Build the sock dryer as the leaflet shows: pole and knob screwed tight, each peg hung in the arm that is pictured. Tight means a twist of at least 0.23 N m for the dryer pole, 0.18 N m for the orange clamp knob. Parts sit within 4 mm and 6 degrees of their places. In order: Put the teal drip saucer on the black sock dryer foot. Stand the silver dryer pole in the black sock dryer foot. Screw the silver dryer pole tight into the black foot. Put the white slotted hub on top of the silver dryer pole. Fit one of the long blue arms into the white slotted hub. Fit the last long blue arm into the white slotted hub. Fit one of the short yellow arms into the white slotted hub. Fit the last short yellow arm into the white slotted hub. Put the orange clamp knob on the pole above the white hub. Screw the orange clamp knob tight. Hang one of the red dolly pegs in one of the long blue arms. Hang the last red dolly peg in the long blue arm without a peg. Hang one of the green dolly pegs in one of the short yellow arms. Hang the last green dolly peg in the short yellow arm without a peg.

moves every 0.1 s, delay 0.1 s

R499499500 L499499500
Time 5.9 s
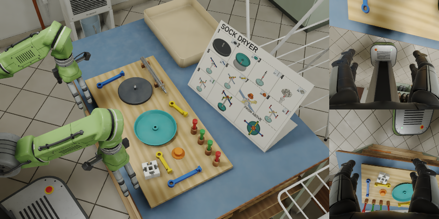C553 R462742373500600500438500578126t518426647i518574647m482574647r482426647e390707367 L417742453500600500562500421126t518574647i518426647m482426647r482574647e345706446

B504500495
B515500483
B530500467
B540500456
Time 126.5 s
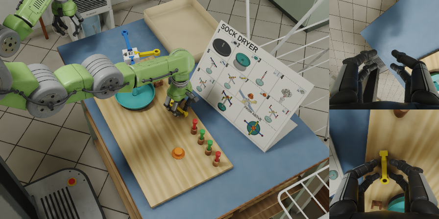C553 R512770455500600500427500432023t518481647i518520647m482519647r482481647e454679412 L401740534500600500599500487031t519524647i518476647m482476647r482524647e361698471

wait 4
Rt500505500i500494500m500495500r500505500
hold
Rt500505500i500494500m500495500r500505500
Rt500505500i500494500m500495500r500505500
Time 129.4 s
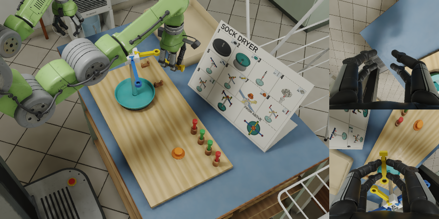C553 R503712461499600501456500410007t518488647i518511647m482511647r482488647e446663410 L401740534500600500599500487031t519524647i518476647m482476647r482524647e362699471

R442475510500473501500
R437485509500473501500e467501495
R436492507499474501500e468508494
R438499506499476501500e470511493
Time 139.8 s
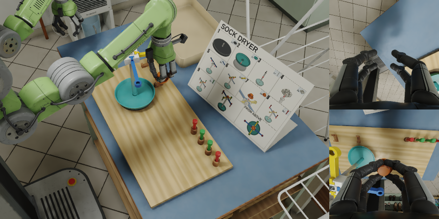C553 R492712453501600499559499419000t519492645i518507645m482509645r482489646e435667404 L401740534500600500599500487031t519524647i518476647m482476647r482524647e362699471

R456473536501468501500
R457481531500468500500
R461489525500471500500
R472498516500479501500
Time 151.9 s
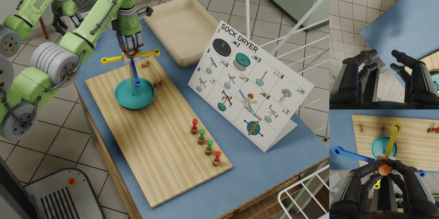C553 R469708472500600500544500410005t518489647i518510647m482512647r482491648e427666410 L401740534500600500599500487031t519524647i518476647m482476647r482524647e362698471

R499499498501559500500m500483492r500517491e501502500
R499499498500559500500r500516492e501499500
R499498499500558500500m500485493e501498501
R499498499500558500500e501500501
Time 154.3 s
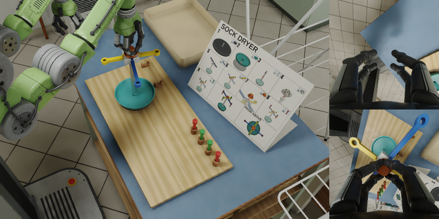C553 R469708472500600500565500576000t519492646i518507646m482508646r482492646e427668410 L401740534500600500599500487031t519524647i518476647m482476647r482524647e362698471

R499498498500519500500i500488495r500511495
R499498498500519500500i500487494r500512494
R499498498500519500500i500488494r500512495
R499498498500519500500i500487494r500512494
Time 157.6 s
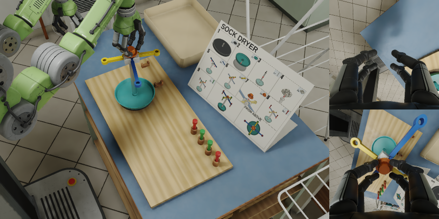C553 R469707472500600500551500586024t518480646i518520646m482520646r482480646e427666410 L401740534500600500599500487031t519524647i518476647m482476647r482524647e362698471

R499499499500443500500e500495499
R500499499500442500500
R500500499500442500500e501501500
R500499498500442500500e501502500
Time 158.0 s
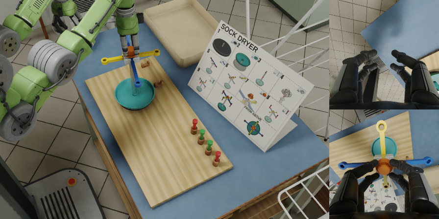C553 R469707472501600500471500596024t518480646i518520646m482520646r482480646e426662409 L401740534500600500599500487031t519524647i518476647m482476647r482524647e362698471

R499500498500443500500e501502500
R500498498500442500500e501499500
R499499498500441500500e501500501
R499499499500441500500e501501501
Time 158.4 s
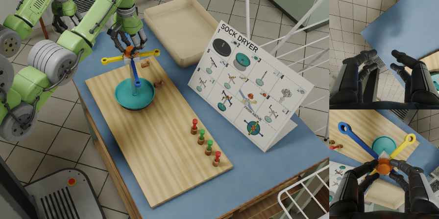C553 R469707472500600500410500543024t518480646i518520646m482520646r482480646e426663409 L401740534500600500599500487031t519524647i518476647m482476647r482524647e362698471

R499500499500442500500e501500501
R500499499500442500500e501499500
R500499498500442500500e501499500
R500499498501442500500e500499500
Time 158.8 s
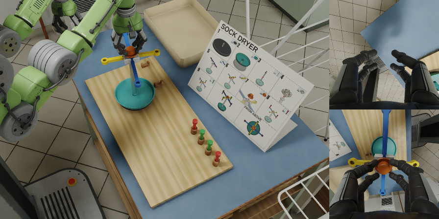C553 R469707472500600500408500461024t518480646i518520646m482520646r482480646e426662409 L401740534500600500599500487031t519524647i518476647m482476647r482524647e362698471

R499499498501442500500e500499500
R499499498500442500500e500500501
R499500498500442499500e501501501
R500500499500442499500e501500501
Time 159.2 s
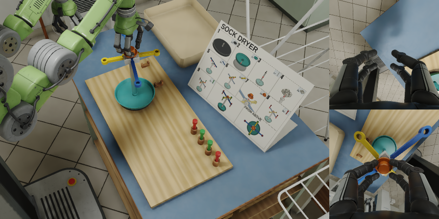C553 R469707471499600500467500405024t518480646i518520646m482520646r482480646e426662409 L401740534500600500599500487031t519524647i518476647m482476647r482524647e362698471

R500499499500442500500e501499501
R499499499500442500500e501500501
R499500498500442500500e501501501
R499500498500441500500
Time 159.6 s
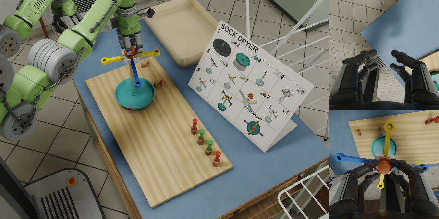C553 R469707472500600500557500418024t518480646i518520646m482520646r482480646e426662409 L401740534500600500599500487031t519524647i518476647m482476647r482524647e362698471

R500499498500445500500e501496500
R499499498500465500500
hold
R500499499
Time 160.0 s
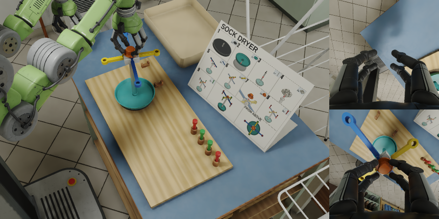C553 R469707472500600499594500466024t518480646i518520646m482520646r482480646e426661409 L401740534500600500599500487031t519524647i518476647m482476647r482524647e362699471

hold
hold
hold
hold
R499500498
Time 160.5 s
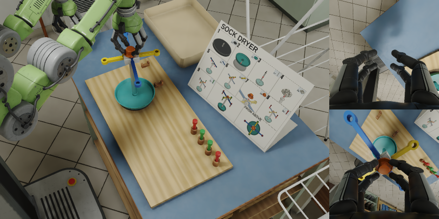C553 R469707472500600499594500467024t518480646i518520646m482520646r482480646e426661409 L401740534500600500599500487031t519524647i518476647m482476647r482524647e362698471

hold
hold
R500500499
hold
hold
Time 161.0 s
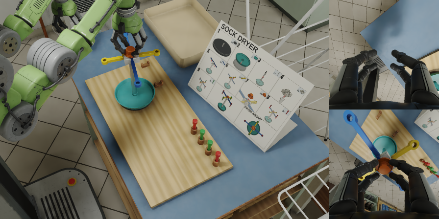C553 R469708472500600499594500467024t518480646i518520646m482520646r482480646e426661409 L401740534500600500599500487031t519524647i518476647m482476647r482524647e362698471

Rt500505500i500496500m500495500r500504500
R499500498
R499501498501501500500i500496500m500495500r500505500
R499501498501502500500t500505500i500496500m500495500r500505500
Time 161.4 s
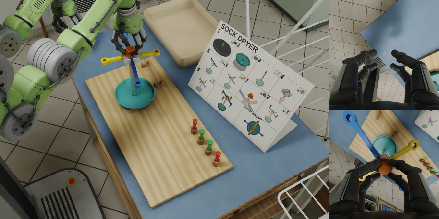C553 R469708472500600499594500467016t518485646i518517646m482516647r482483646e426661409 L401740534500600500599500487031t519524647i518476647m482476647r482524647e362698471

R500501498500503500500i500496500m500495500r500505500
R500500499500507500500t500505500i500496500m500495500r500505500
R500500499500526500500t500499500i500495500m500495500r500505500
R499499499500546500500t500499500i500495500m500499500r500502500
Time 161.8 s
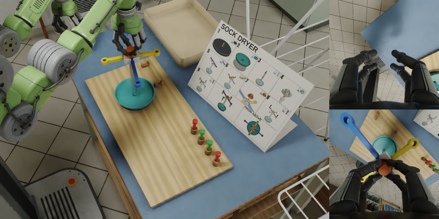C553 R469708472500600500591500458009t518488647i518513647m482512647r482489647e426662409 L401740534500600500599500487031t519524647i518476647m482476647r482524647e362698471

R499499498500556500500t500504499i500497499m500495498r500503499
R499500498500558500500t500510497i500492496m500489495r500509496
R499500499501558500500t500513495i500486493m500484492r500515493
R499499499501558500500t500512495i500486493m500484493r500515493e501504501
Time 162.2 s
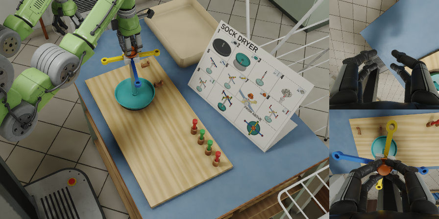C553 R469709472500600500524500403003t519491646i518510646m482509646r482492646e427668410 L401740534500600500599500487031t519524647i518476647m482476647r482524647e362698471

R499499498500558500500t500510495i500486493m500485493e501498500
R500498498500558500500r500512494
R500498499500559500500e501501501
R500498499500558500500i500487494e501500500
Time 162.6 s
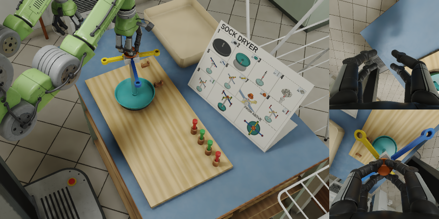C553 R469709472500600500453500412002t519491646i518509645m482507646r482493645e427668410 L401740534500600500599500487031t519524647i518476647m482476647r482524647e362698471

R499498498500558500500e500499500
R500498498500558500500e500499500
R500498498500559500500e500499500
R499498498500559500500e501500500
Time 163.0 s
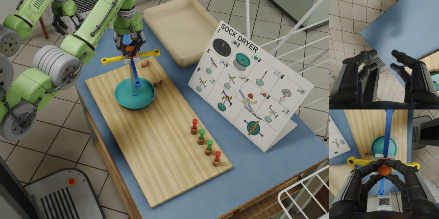C553 R469709472500600500403500476002t519491646i518509645m482507646r482492645e427668410 L401740534500600500599500487031t519524647i518476647m482476647r482524647e362698471

R499498498500558500500e501500500
R499498498500558500500e501499501
R499498498500559500500e501499501
R499498498501559500500e501499500
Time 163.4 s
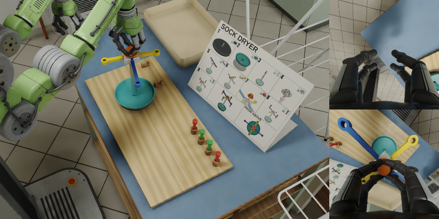C553 R469709472500600500417500556002t519491646i518509645m482507646r482492645e427668410 L401740534500600500599500487031t519524647i518476647m482476647r482524647e362698471

R499498498501558500500e501499500
R499498498500558500500e501499501
R499498498500558500500e501499502
R499498498500558500500e501499501
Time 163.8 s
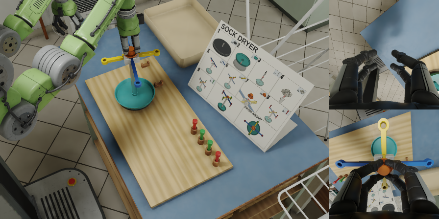C553 R469709472501600500486500599002t519491646i518509645m482507646r482492645e427668410 L401740534500600500599500487031t519524647i518476647m482476647r482524647e362698471

R499498498500558500500e501499501
R499498498500558500500e501499501
R498498498501558500500e501500500
R499498498501559500500
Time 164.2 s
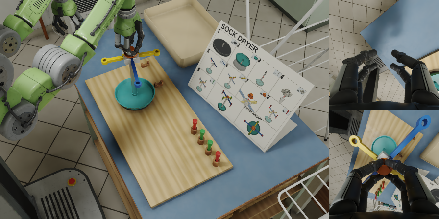C553 R469709472500600499564500577002t519491646i518509645m482507646r482492645e427668411 L401740534500600500599500487031t519524647i518476647m482476647r482524647e362698471

R499498498500559500500
R499498499500555500500e503507504
R499498499500535500500
hold
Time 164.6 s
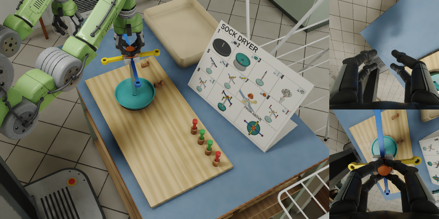C553 R469709472500600499600500505002t519491646i518509645m482507646r482492645e428671411 L401740534500600500599500487031t519524647i518476647m482476647r482524647e362698471

Rt499507497i501490495m501489495r501510495
Rt499505497i501492496m501492496r501508496
Ri501491496m501492496r501508496
Ri501491496m501492496r501508496
R499497499t499503499i501495498m501496498r501504498
Rt500500501i500499500m500499500r500501500
Rt500499500i500501500m500501500r500499500
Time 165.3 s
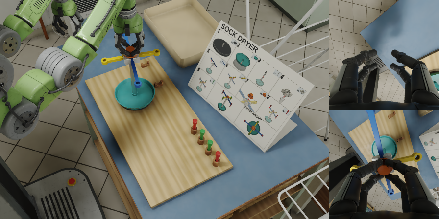C553 R469709472500600499600500504004t519490646i518510646m482508646r482491646e428671412 L401740534500600500599500487031t519524647i518476647m482476647r482524647e362698471

R499496499500499500500t500499500i500502500m500501500r500499500
R499497499500498500500t500498499i500502499m500502499r500499499
R499497499500496500500t500497499i500502499m500502499r500498499
R499499498500484500500t500492500i500508500m500509500r500492500
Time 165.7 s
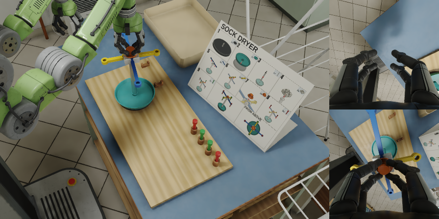C553 R469708472500600499600500506009t519488646i518513646m482511646r482489646e428670412 L401740534500600500599500487031t519524647i518476647m482476647r482524647e362698471

R499499499500463500500i500509501m500511501r500490501
R499500499500448500500i500506501m500511501r500492501
R499500498500443500500t499499501i500501501m500504501r500497501
R500500498500442500500m500499500e498488496
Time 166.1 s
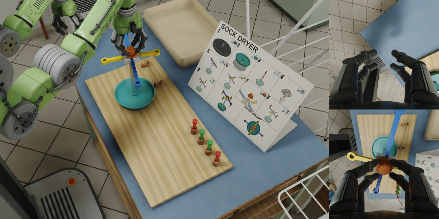C553 R469708472500600499582500557024t519481646i518520646m482521647r482480647e427668411 L401740534500600500599500487031t519524647i518476647m482476647r482524647e362698471

R500500498500442500500r500501500
R499499498501442500500
R499500498500442500500
R500499498500442500500e500497500
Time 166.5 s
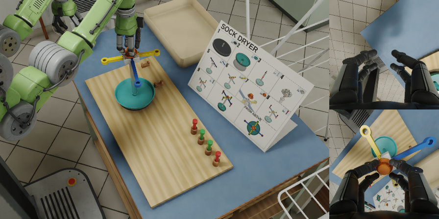C553 R469708472501600500502500600022t518481647i518519647m482520647r482480647e426663409 L401740534500600500599500487031t519524647i518476647m482476647r482524647e362698471

R499499499500442500500
R499499499500442500500e501500500
R499499499500442500500e501501501
R500500498500442500500e501503501
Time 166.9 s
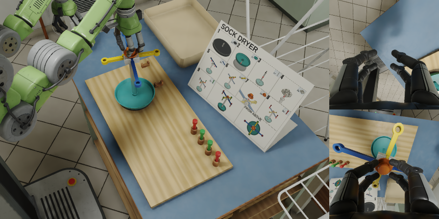C553 R469708472500600500434500575022t518481647i518519647m482520647r482480647e426662409 L401740534500600500599500487031t519524647i518476647m482476647r482524647e362698471

R500499498500442500500
R500499498500442500500e500499500 Le501499501
R499499498500442500500e501501500
R499500498500442500500e501502501
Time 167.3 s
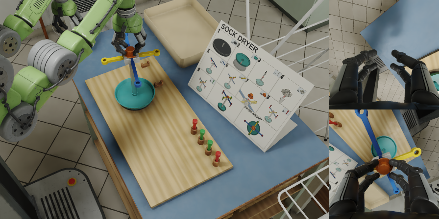C553 R469708472500600500400500502022t518481647i518519647m482520647r482480647e426662409 L401740534500600500599500487031t519524647i518476647m482476647r482524647e362698471

R499499499500442500500e500500500
R500499499501442500500e501500500
R500499499501442500500e501501500
R500500498500442499500e501500501
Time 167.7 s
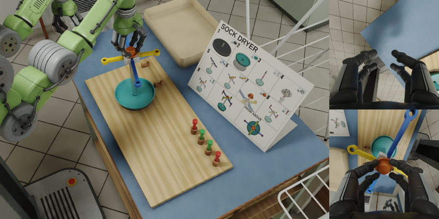C553 R469708472499600501432500427022t518481647i518519647m482520647r482480647e426663409 L401740534500600500599500487031t519524647i518476647m482476647r482524647e362698471

R499499498500442499500e500499501
R499499498500441500500e501499501
R499499498500441500500e501499501
R500499499500442500500e501498501
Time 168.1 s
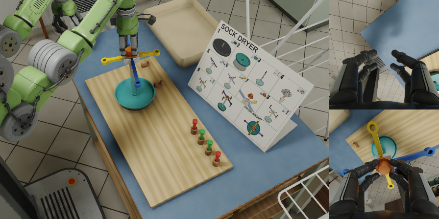C553 R469708472500600500519500402022t518481647i518519647m482520647r482480647e426662409 L401740534500600500599500487031t519524647i518476647m482476647r482524647e362698471

R499500499500442500500e501499501
R499500498500442500500e501501501
R499500498501441500500
R500499498501454500500
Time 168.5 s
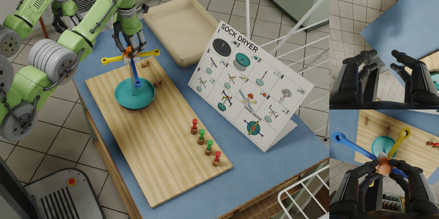C553 R469708472500600500586500449022t518481647i518519647m482520647r482480647e426662409 L401740534500600500599500487031t519524647i518476647m482476647r482524647e362698471

R500499498500477500500
R500499499500494500500
hold
hold
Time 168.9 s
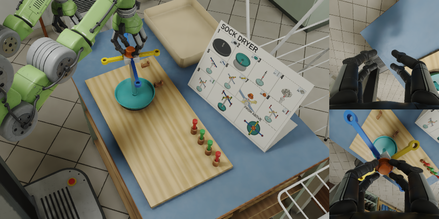C553 R469708472500600500595500468022t518481647i518519647m482520647r482480647e426661409 L401740534500600500599500487031t519524647i518476647m482476647r482524647e362698471

R499500498500501500500t500506500i500495500m500495500r500505500
hold
R499501498500501500500t500506500i500495500m500495500r500505500
R500501498500502500500t500506500i500494500m500495500r500506500
R500501498500503500500t500506500i500495500m500495500r500505500
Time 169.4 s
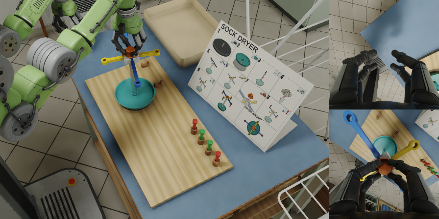C553 R469708472500600500594500467012t518487647i518515647m482515647r482485647e426661409 L401740534500600500599500487031t519524647i518476647m482476647r482524647e362698471

R500500499500507500500t500500499i500499500m500495500r500506500
R499500498500526500500m500495500r500506500
R499500498500546500500t500506498i500494498m500495498r500504498
R500500498500556500500t500511497i500489496m500491496r500507496
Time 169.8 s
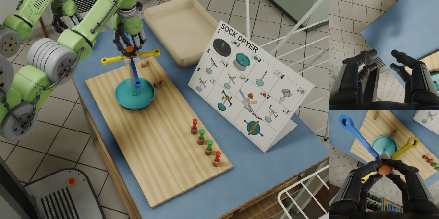C553 R469709472500600500583500444009t518487647i518513647m482511647r482491647e426663409 L401740534500600500599500487031t519524647i518476647m482476647r482524647e362698471

R500499499500558500500t500515495i500484493m500486493r500512494
R500499498500558500500t500514494i500483492m500484492r500515492
R500499498500558500500r500514493e501507501
R499498498500559500500i500484493r500514493
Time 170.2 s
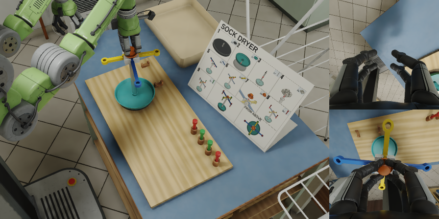C553 R469709472499600500514500401000t519493646i518509646m482508646r482493645e427668410 L401740534500600500599500487031t519524647i518476647m482476647r482524647e362698471

R499498498500559500500e500501500
R499498498500558500500e500498500
R499498498500558500500e500498500
R499498498500558500500e501500501
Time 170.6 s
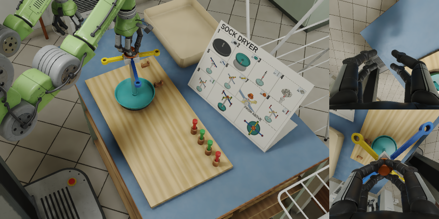C553 R469709472500600501436500424000t519493646i518509646m482507645r482493645e427668410 L401740534500600500599500487031t519524647i518476647m482476647r482524647e362698471

R499498498500558500500e501499501
R499498498500559500500
R499498498500558500500e501499501
R499498498500558500500e501498501
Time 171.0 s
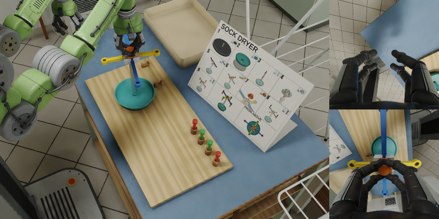C553 R469709472500600501400500497000t519493646i518509646m482507645r482493645e427669410 L401740534500600500599500487031t519524647i518476647m482476647r482524647e362698471

R499498498500558500500e501498501
R499498498500558500500e501500501
R499498498500559500500e501499501
R499498498500559500500e501499501
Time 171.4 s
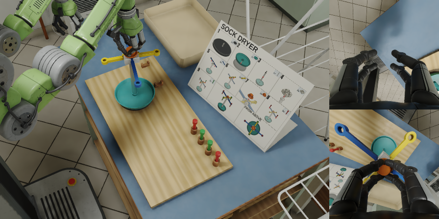C553 R469709472500600500423500564000t519493646i518509646m482507645r482493645e427669410 L401740534500600500599500487031t519524647i518476647m482476647r482524647e362698471

R499498498500558500500e501499501
R499498498501558500500e501499501
R499498498501558500500e501500500
R499498498500558500500e501499501
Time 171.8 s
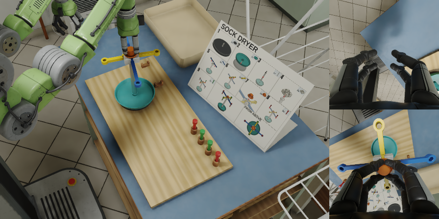C553 R469709472500600500497500600000t519493646i518509646m482507645r482493645e427668410 L401740534500600500599500487031t519524647i518476647m482476647r482524647e362698471

R499498498500558500500e501498501
R499498499500558500500
R499498498500559500500e502505502
R499498498500559500500
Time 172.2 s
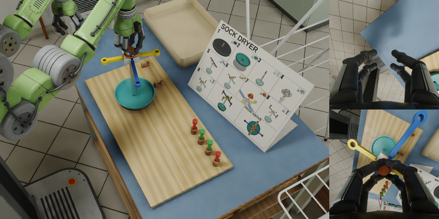C553 R469709472500600499572500570000t519493646i518509646m482507645r482493645e427669411 L401740534500600500599500487031t519524647i518476647m482476647r482524647e362698471

R499498499500554500500
R499498499501535499500
hold
R499498499500502500500
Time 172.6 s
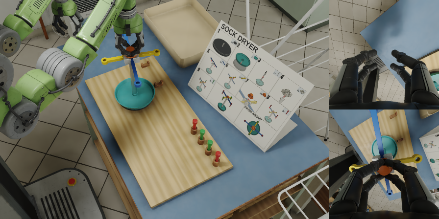C553 R469709472500600500600500505000t519493646i518509646m482507645r482494645e428672412 L401740534500600500599500487031t519524647i518476647m482476647r482524647e362698471

Rt499508496i500489495m500492496r500508496
hold
Rt499507497r500508497
R499497499t499503498i500494497m500496498r500503498
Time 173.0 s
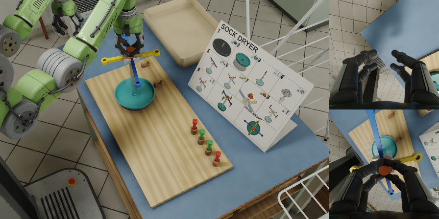C553 R469709472500600500600500503000t519493646i518509646m482508645r482493645e428672412 L401740534500600500599500487031t519524647i518476647m482476647r482524647e362698471

R499497499500499500500t499494499i500503499m500505500r500494500
R499497499t499489500i500510500m500511501r500488501
R499496499500498500500t499489501i500510501m500511501r500488502
R499497498500497500500t499491501i500510501m500510501r500489502
R499500498500492500500t500497500i500504500m500504500r500495500
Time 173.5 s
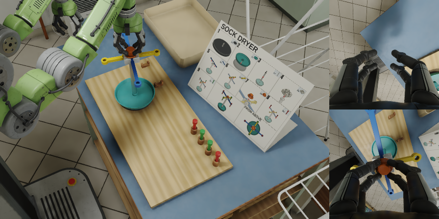C553 R469708472500600500600500505020t518482647i518518646m482518646r482482647e428671412 L401740534500600500599500487031t519524647i518476647m482476647r482524647e362698471

R500501498500474500500i500501500m500501500r500499500
R500500498500454500500m500499500r500501500
R500499498500444500500e497488496
R499499498500442500500r500501500
